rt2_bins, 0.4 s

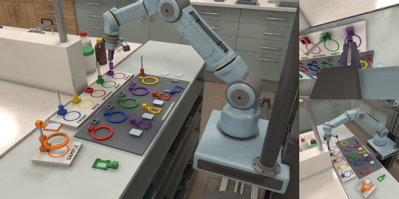R 699 -114 1008, 17 2 -98, 0 -100 -2, 5. Camera 20 972 1529, 34 -79 -51, -92 -39 -2

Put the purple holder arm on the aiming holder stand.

0 131 127 126 127 127 126 255
